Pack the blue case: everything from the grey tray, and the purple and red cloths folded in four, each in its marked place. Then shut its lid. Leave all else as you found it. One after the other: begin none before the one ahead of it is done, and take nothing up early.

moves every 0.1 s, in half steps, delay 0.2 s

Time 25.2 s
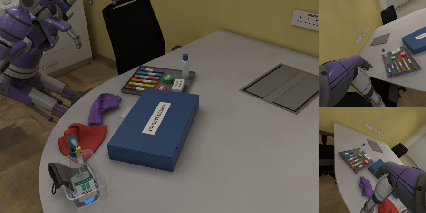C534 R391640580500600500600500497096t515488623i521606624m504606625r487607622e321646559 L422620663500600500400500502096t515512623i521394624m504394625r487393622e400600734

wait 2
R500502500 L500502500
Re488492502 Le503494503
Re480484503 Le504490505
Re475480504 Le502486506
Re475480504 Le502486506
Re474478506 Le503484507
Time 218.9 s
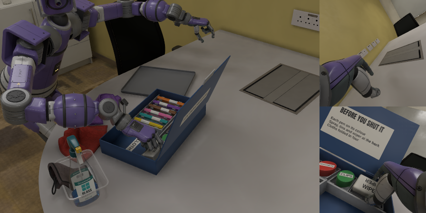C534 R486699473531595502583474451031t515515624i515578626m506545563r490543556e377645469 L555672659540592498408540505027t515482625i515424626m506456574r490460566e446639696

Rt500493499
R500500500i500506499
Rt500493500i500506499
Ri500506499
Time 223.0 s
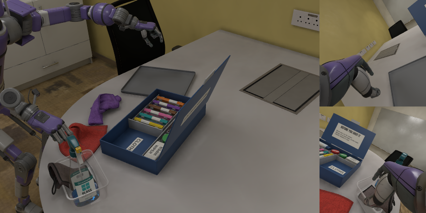C534 R410680466532595502583474451037t515511625i515583626m506543574r490540566e300639460 L485671650540592498409540506027t515482625i515424626m506456574r490460566e377639688

hold
hold
hold
hold
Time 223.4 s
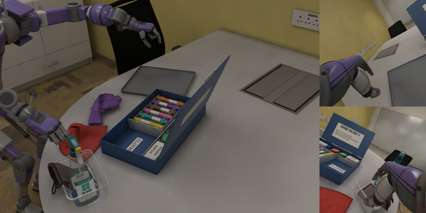C534 R409681466531595502583474451037t515511625i515583626m506543574r490540566e299639460 L484672649540592498408540506027t515482625i515424626m506456574r490460566e376639688

hold
hold
Le499516498
Le497528497
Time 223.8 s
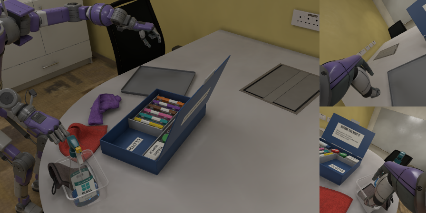C534 R408681466531595502583474451037t515511625i515583626m506543574r490540566e299639460 L484672649540592498408540506027t515482625i515424626m506456574r490460566e376639688

Le502530493
Le499530493
Le498538491
L500500500e501538489
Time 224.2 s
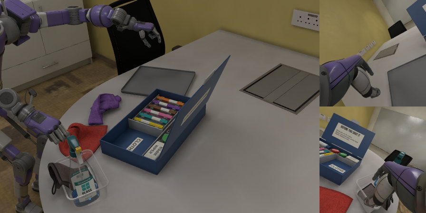C534 R408680466531595502583474451037t515511625i515583626m506543574r490540566e299639460 L484672649540592498408540506027t515482625i515424626m506456574r490460566e376643687

Le502540486
Le503542482
Le502548478
L500500500e503550472
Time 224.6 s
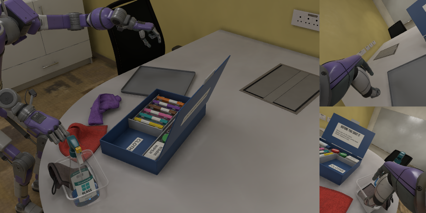C534 R408681466531595502583474451037t515511625i515583626m506543574r490540566e299639460 L484672649540592497408540506027t515482625i515424626m506456574r490460566e376651685

Le505550468
Le506550462
Le507546461
hold
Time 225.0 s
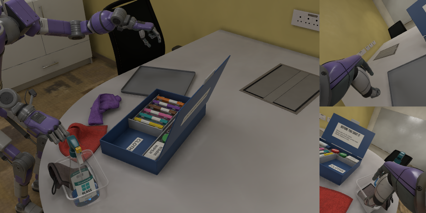C534 R408681466531595502583474450037t515511625i515583626m506543574r490540566e299639460 L484672649540592497408540506027t515482625i515424626m506456574r490460566e377661679

hold
L501498502
hold
hold
L484502487499506496500
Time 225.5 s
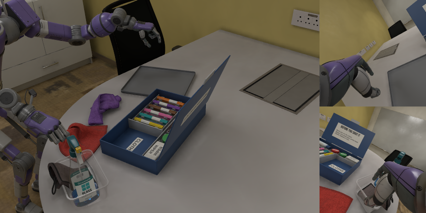C534 R408681466531595502583474451037t515511625i515583626m506543574r490540566e299639460 L484672650540592497408540506027t515482625i515424626m506456574r490460566e377667674

L469506474498512494500i500501500
L449512459495522491500
L435514447494528489500t500499500
L427518441493530488500
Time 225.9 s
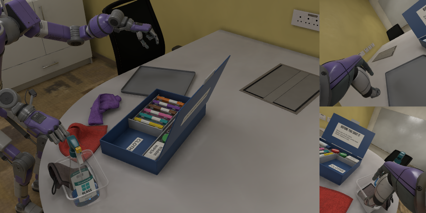C534 R408681466531595502583474451037t515511625i515583626m506543574r490540566e299639460 L480672646542590494410543511027t515482625i515424626m506456574r490460566e375668676

L427516441493530488500i500501500
L427518441494530487500e443524522
L427518441494532487500t500499500i500501500e445520518
L430518441493532488500
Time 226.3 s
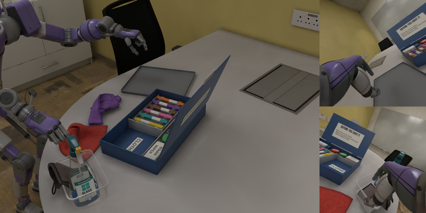C534 R408681466531595502583474451037t515511625i515583626m506543574r490540566e299639460 L465675633548586481419552527026t515482625i515425626m506456574r490460566e363673683

L431516443493530488500t500498500i500501500
L431516443493530488500
L430516441493530488500i500502500
L431520440493530488500
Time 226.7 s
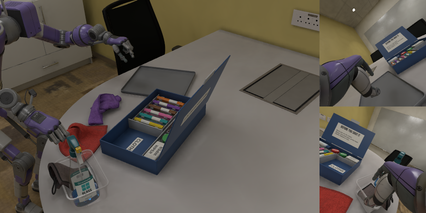C534 R408681466531595502583474451037t515511625i515583626m506543574r490540566e299639460 L451679620551580467432561541025t515481625i515425626m506456574r490460566e352676687

L434522437493528488500
L439528431492526491500
L446534426492524491500
L455542421492520493500
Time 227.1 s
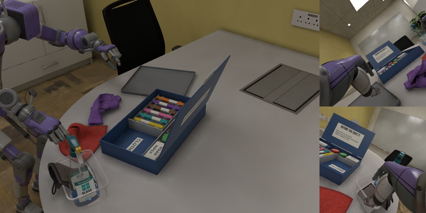C534 R408681466531595502583474451037t515511625i515583626m506543574r490540566e299639460 L436682607549573453447568550023t515480625i515427626m507456574r490460566e345675690

L462542423493516495500
L470536434495512497500
L478526453496510498500
L488514476
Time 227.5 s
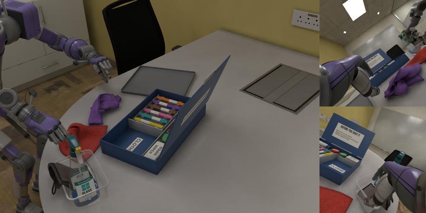C534 R408681466531595502583474450037t515511625i515583626m506543574r490540566e299639460 L427691590546568443457573553023t515480625i515427626m507456574r490460566e345680686

hold
L499500498500500500500
L500500500
L500502500t500498500i500501500
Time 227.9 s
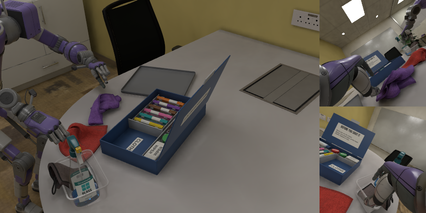C534 R408681466531595502583474451037t515511625i515583626m506543574r490540566e299639460 L425693586545567441460574554023t515480625i515427626m507456574r490460566e346682684

L504506499497498503500
L507514497495494507500t500496500i500503500
L511520494493492511500t500494499i500506499
L512528493493490513500t500497500i500503500
L514528492490488513500t500496499i500504499
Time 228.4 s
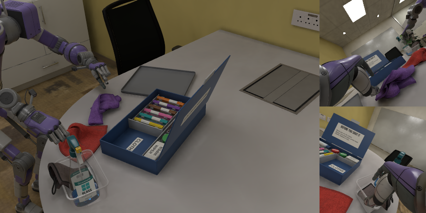C534 R408681466531595502583474451037t515511625i515583626m506543574r490540566e299639460 L426694585544567440457574551021t515478625i515428626m507456574r490460566e346684682

L514528492490488513500t501492498i501508498m500500498r500500498
L511524494492492512500t500499500i500502500m499500500r500500501
L508516494493494508500t500495499i500504499m500500499r500500499
L508510491t499503501i499497501m500500501r500500501
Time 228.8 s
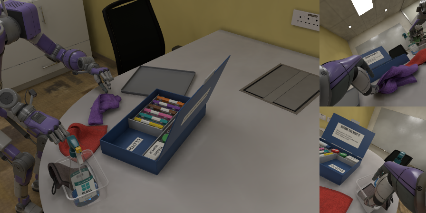C534 R408681466531595502583474450037t515511625i515583626m506543574r490540566e299639460 L428700584542567439446573543012t515472624i515434625m507456574r490460565e342692674

L509504485m500500501
L508500481r500500501
L508500478
L509500480
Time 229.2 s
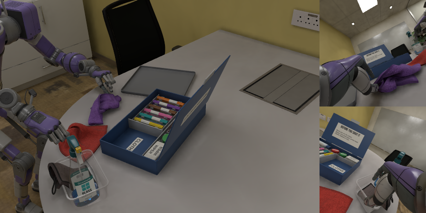C534 R408681466531595502583474450037t515511625i515583626m506543574r490540566e299639460 L430703582542567438443572539011t515471624i515434625m506457574r490460565e342695670

L508502481
L507502484
L507502484
hold
